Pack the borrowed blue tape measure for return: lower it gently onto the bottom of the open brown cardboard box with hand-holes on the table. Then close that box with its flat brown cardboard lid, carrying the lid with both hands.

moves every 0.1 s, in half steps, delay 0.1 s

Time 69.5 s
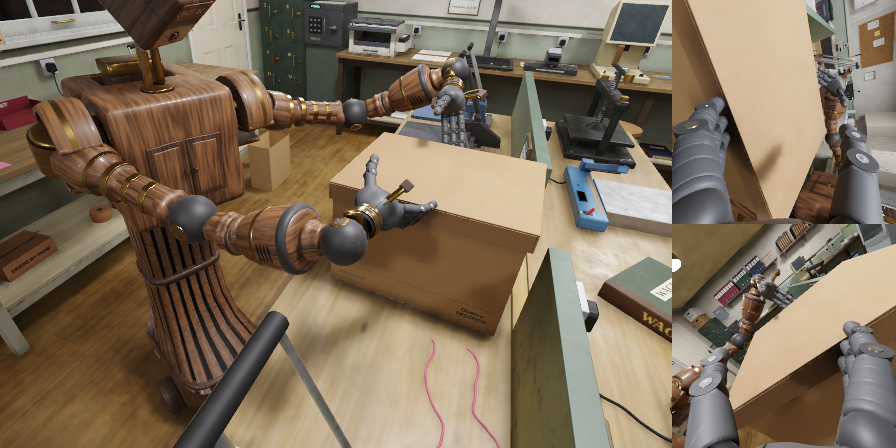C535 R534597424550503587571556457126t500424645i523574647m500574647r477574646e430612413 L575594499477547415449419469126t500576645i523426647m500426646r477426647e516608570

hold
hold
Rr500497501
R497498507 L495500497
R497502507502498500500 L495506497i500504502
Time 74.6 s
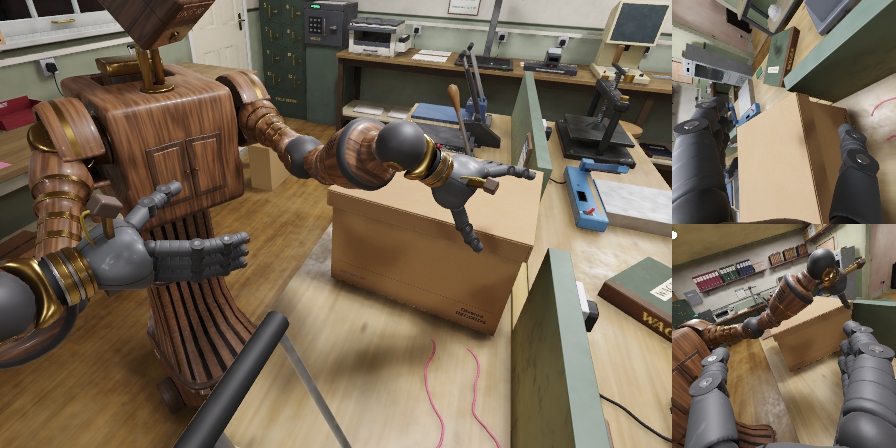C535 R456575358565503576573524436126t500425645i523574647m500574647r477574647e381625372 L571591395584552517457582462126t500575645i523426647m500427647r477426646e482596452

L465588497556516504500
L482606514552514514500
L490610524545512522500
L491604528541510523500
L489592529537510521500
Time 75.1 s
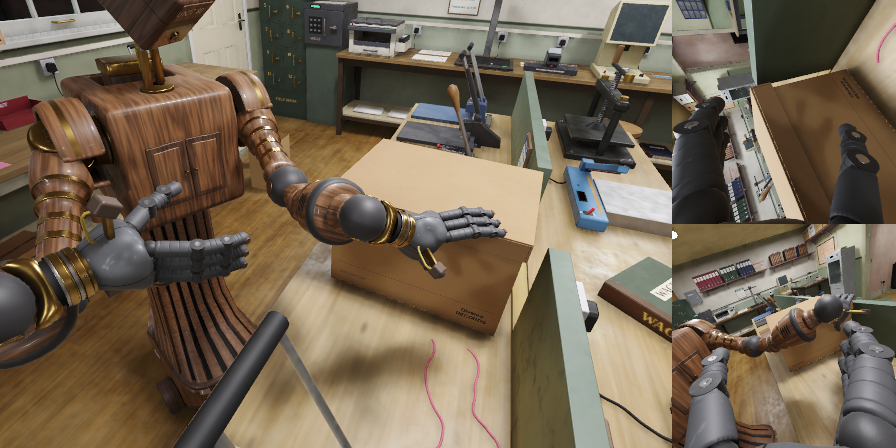C535 R456576358565503576573524436126t500425645i523574647m500574647r477574647e381626372 L562615394585545527451586512126t500575645i523426647m500427647r477426646e474614451

L489582527532508520500
L490570524526506517500
L492558522521506514500
L493544518516506511500
L494532513512504508500
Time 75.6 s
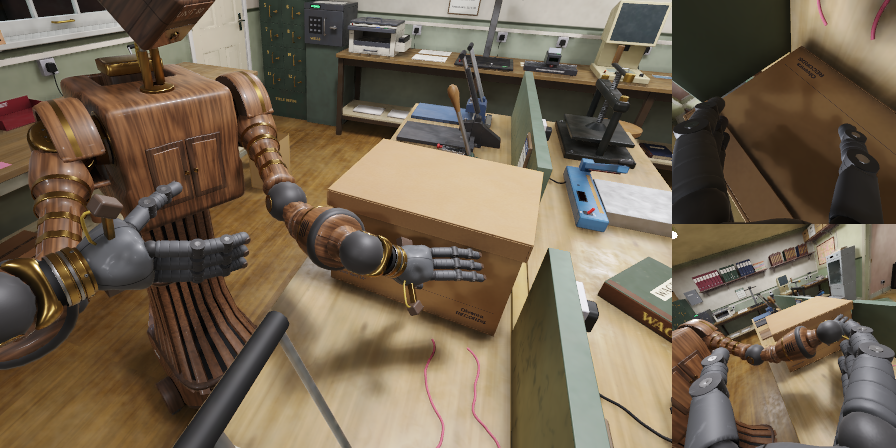C535 R456576358565503576573524436126t500425645i523574647m500574647r477574647e381626372 L559636401579551534439569539126t500575645i523426647m500427647r477426646e472626454

L495518507507502505500
hold
hold
hold
L504514509
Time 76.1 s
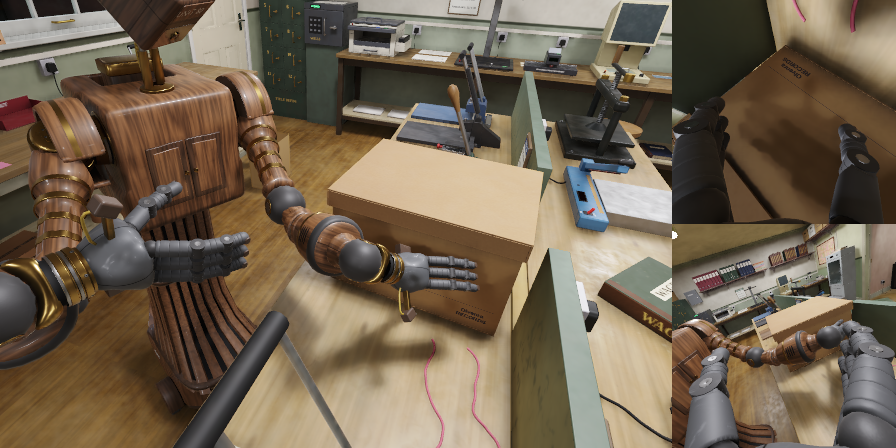C535 R456576358565503576573524436126t500425645i523574647m500574647r477574647e381626372 L558641403578552535437564545126t500575645i523426647m500427647r477426646e471628455

L510528520
L513534526
L514526528
L511516526
L510508522
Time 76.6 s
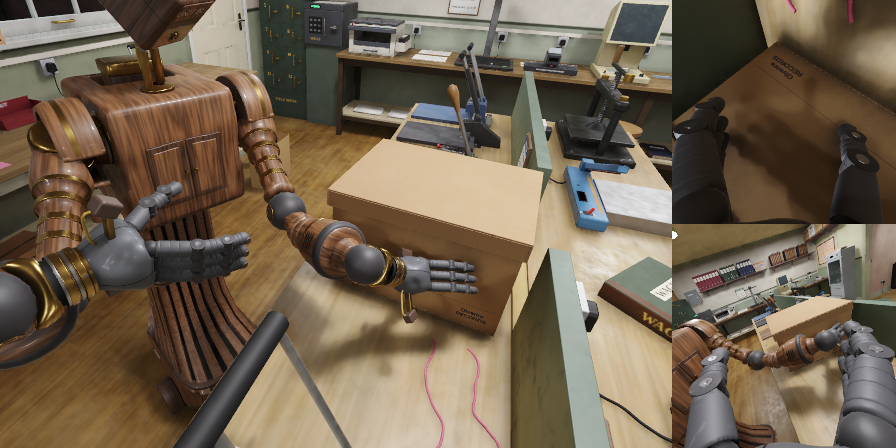C535 R456576358565503576573524436126t500425645i523574647m500574647r477574647e381626372 L561648408578552535437564545126t500575645i523426647m500427647r477426646e471635458

L508502523
L510502533502498500500
L514502540502498500500
L515502546502498500500
L516500552502496500500t500501500r500501501
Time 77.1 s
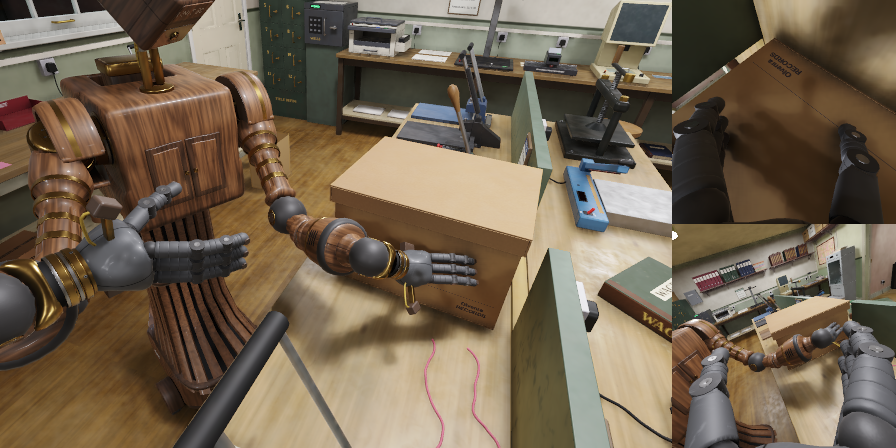C535 R456576358565503576573524436126t500425645i523574647m500574647r477574647e381626372 L563648415577552536436564543126t500575645i523426647m500427647r477425646e472640462

L519500557502494500500
L520500559
L520500559500496500500r500503502
L520498559500494500500r500504501
L521498557500494500500t500501499
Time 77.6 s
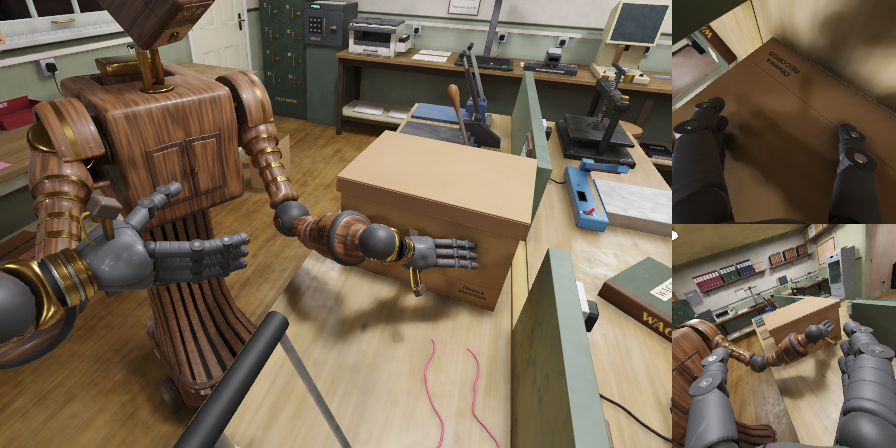C535 R456576358565503576573524436126t500425645i523574647m500574647r477574647e381626372 L568649429576552539435564541126t500576645i523426647m500427647r477423646e473647469

L521498557500494500500r500505501
L521500557500494500500
L523500557500494500500r500505502
L523500557500494500500r500506502
L522500553500494500500
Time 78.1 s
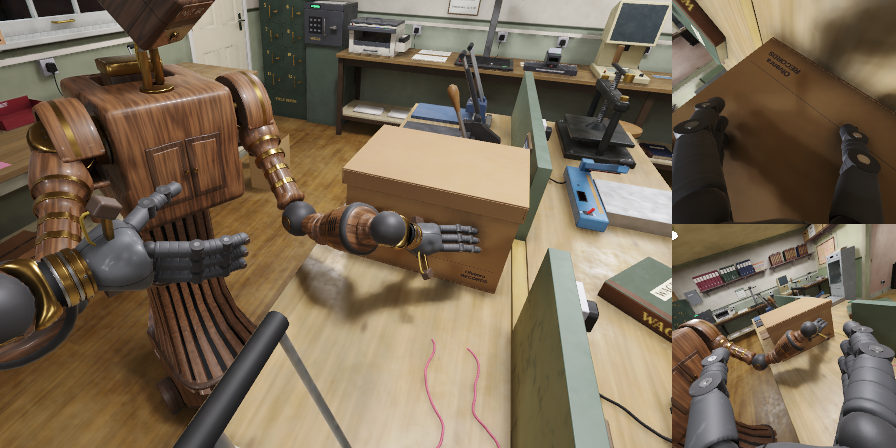C535 R456576358565503576573524436126t500425645i523574647m500574647r477574647e381626372 L574648443574552543433564538126t500577644i523426647m500427647r477424646e478652477

L521500547500494500500t500499501r500506503
L518500541500494500500r500506503
L517500535t500498501
L514500530r500507503
L511500524500498500500
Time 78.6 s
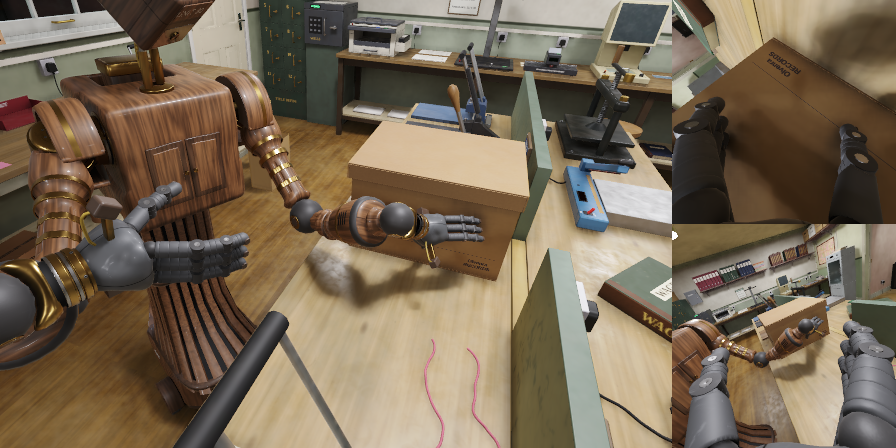C535 R456576358565503576573524436126t500425645i523574647m500574647r477574647e381626372 L578648453572552545432564536126t500577645i523426647m500427647r477425646e483654483

L508500519
Lt500498501
Lt500497501r500507502
hold
L500498500
L494494481t500497501
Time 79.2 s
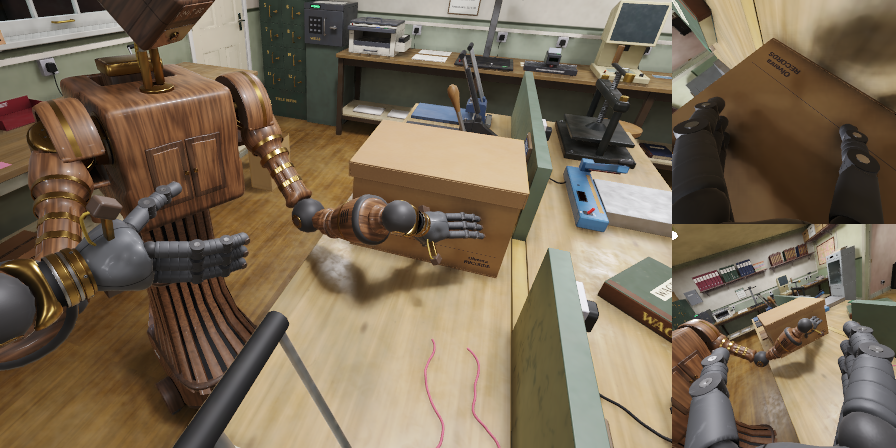C535 R456576358565503576573524436126t500425645i523574647m500574647r477574647e381626372 L579648455572552546431564535126t500576645i523426647m500427647r477426647e484655485

L486488458
L476476437494504501500t500501500r500499500
L469464424489508504500r500496499
L464452421485512507500r500495498
L461444422483516507500
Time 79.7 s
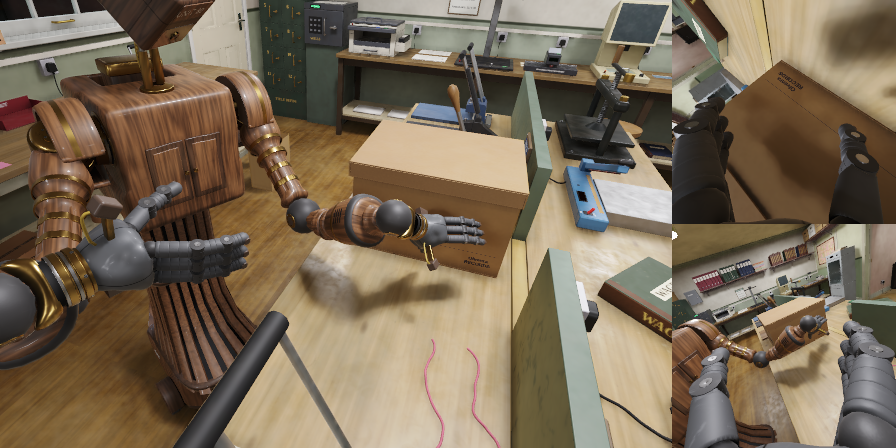C535 R456576358565503576573524436126t500425645i523574647m500574647r477574647e381626372 L574642441573556540431564535126t500576645i523426647m500427647r477429648e481649476

L459444426483518505500
L461446434485516505500
L462450442487514505500
L468454449489514504500
L472462461491512504500
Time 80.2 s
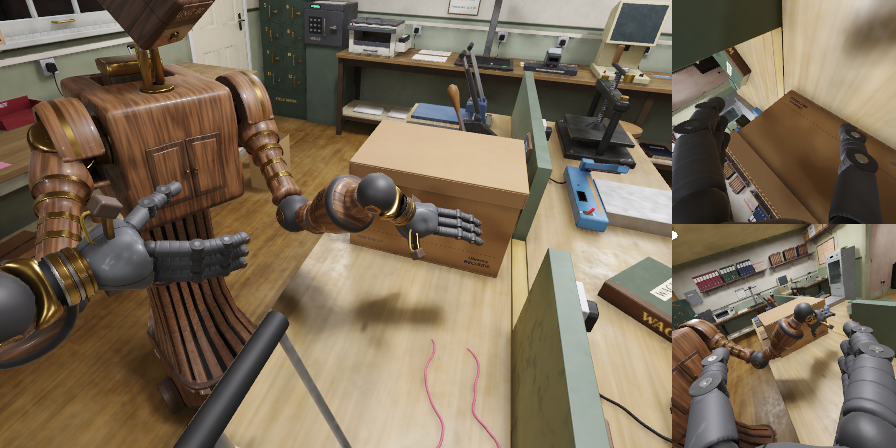C535 R456576358565503576573524436126t500425645i523574647m500574647r477574647e381626372 L563628422574564521433566535126t500576645i523426647m500427647r477426646e476641465

L476466468490510502500
L479472476492508502500
L484478481496506501500
L492488489498502500500
hold
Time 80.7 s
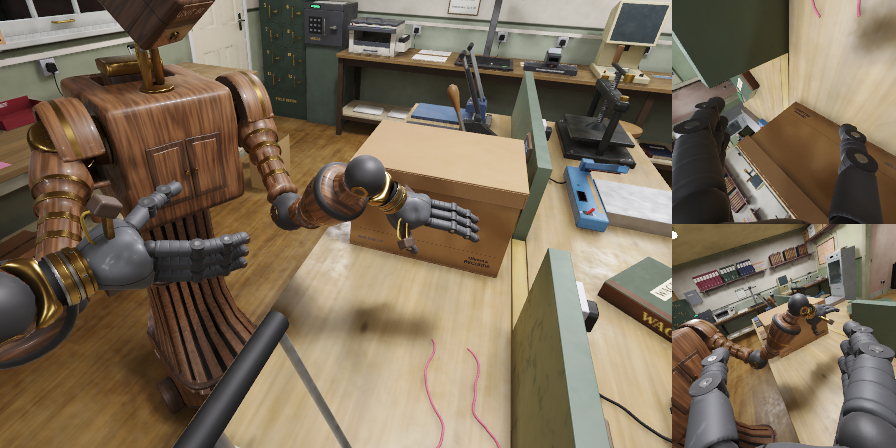C535 R456576358565503576573524436126t500425645i523574647m500574647r477574647e381626372 L558621414574566511435567536126t500576645i523426647m500427647r477426646e473636460

hold
hold
hold
hold
hold
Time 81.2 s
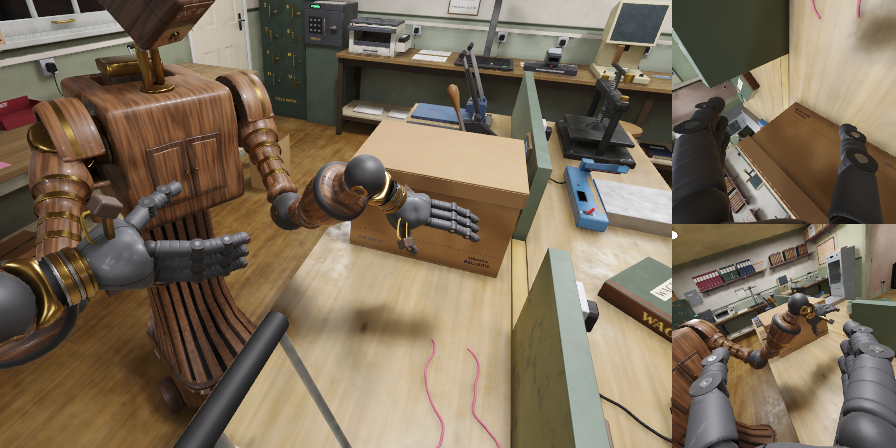C535 R456576358565503576573524436126t500425645i523574647m500574647r477574647e381626372 L558621414574566511435567536126t500576645i523426647m500427647r477426646e473636460

hold
hold
hold
hold
hold
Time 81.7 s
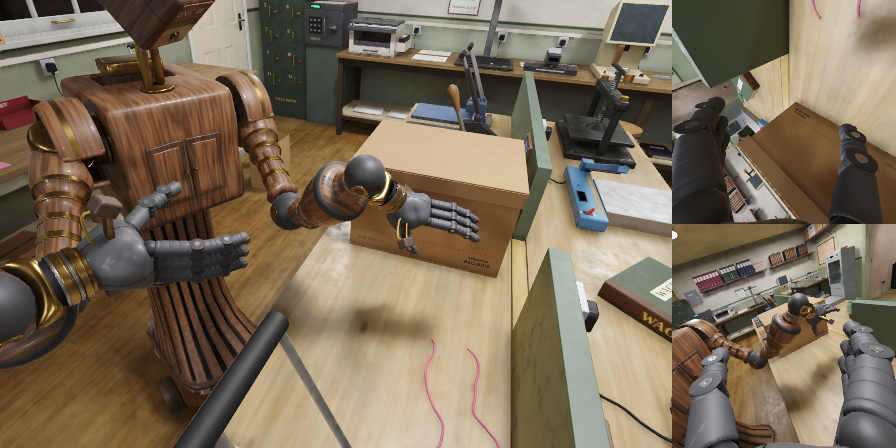C535 R456576358565503576573524436126t500425645i523574647m500574647r477574647e381626372 L558621414574566511435567536126t500576645i523426647m500427647r477426646e473636460

done
